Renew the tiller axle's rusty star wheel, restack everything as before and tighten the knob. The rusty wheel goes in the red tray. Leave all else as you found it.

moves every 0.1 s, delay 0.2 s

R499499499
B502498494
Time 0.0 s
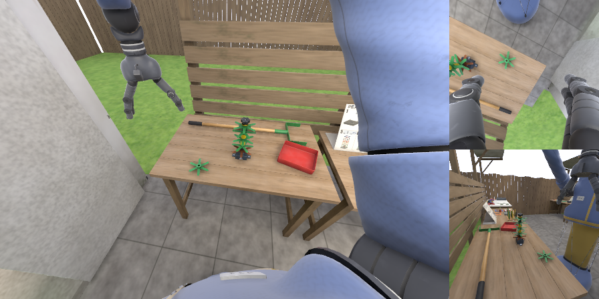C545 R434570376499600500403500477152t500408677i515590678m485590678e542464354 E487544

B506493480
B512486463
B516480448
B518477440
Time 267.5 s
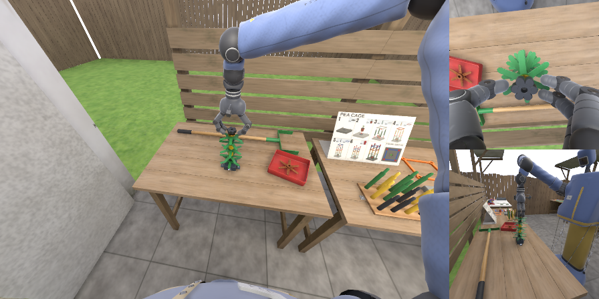C543 R507607396500600501402500521055t500460664i515539666m485538666e600488348 E501543

R499499499499449500500
R499498499499449500500e492487495
R499498500500450501500
R499499499500450501500e492487494
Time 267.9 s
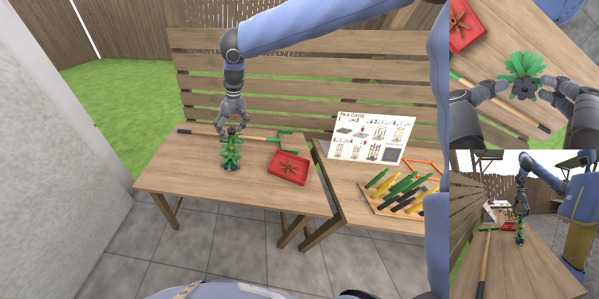C543 R507607396500600500409500458055t500460665i515539666m485538666e597482346 E501543

R499499499500449500500
R498498499500450500500
R498498499500450501500e490487494
R499499499500450501500
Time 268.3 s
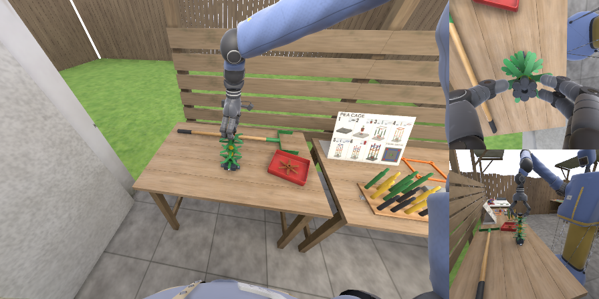C543 R507607396500600499471499404055t500460665i515539666m485538666e593476343 E501543

R499499499501449500500
R499498499501449500500e487487493
R498498499500449501500
R498498499500450501500e485486493
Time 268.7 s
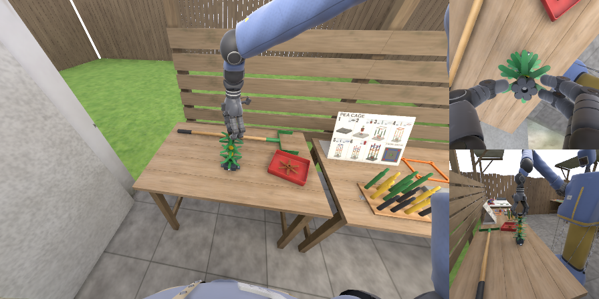C543 R507607396500600499544500410055t500460665i515539666m485538666e588470340 E501543

R499499498500450500500
R499498498500450500500
R499499498500449500500t500501498i500497496m500498496e484489493
R500498499500449501500t500503497i500499500m500499500
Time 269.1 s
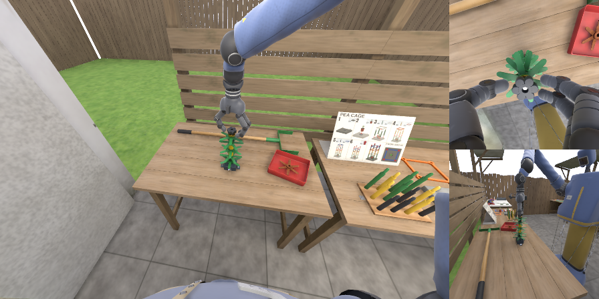C543 R507607396500600500593500464055t500460665i515539666m485538666e582463336 E501543

R499499498500449501500t500505497i500496499m500496499e482488492
R499499499500458500500t500502496i500499497m500499497e490495497
R499498499500471500500t500501501i500497499m500497499e502504504
R500499499500483500500t500497502i500501498m500501498e510509507
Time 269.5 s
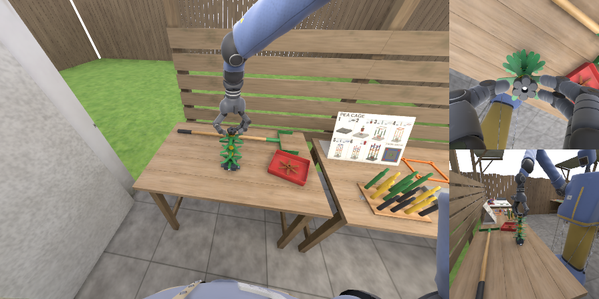C543 R507607396500600499593500537051t500463662i515537665m485537665e575457332 E501543

R499499499500489500500t500506498i500493498m500493498e508509506
R499499499500496500500t500510496i500490497m500490497
R498498499500504500500i500490498m500490498
R498498499500521500500t500496500
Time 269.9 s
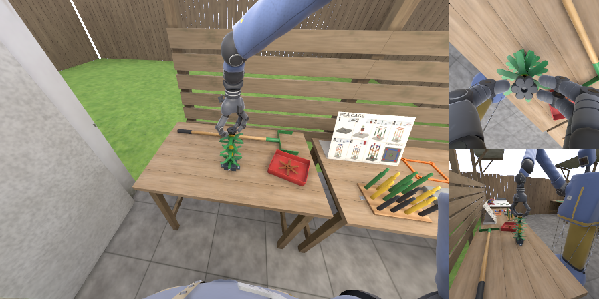C543 R507607395500600500576500565048t500464662i515534662m485534662e577458333 E501543

R499498500500539500500t500499499i500499499m500499499
R500499500500549500500t500509497i500496498m500495498
R499499499500551499500t500516494i500492496m500492496e513516511
R498499498500551499500t500517493i500490496m500489495
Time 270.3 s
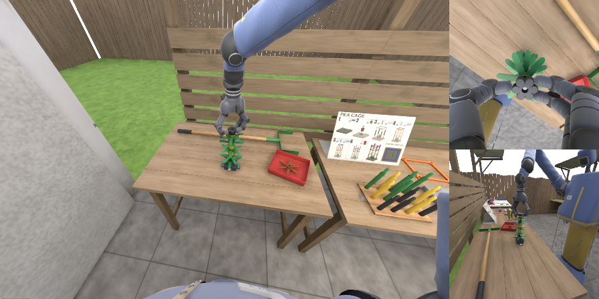C543 R507606396500600500587500548037t500467660i515526661m485527661e581461335 E501543

R499499498500551499500
R500498498500551499500t500514494e513517510
R500498498500551499500
R499499498501551499500e511516509
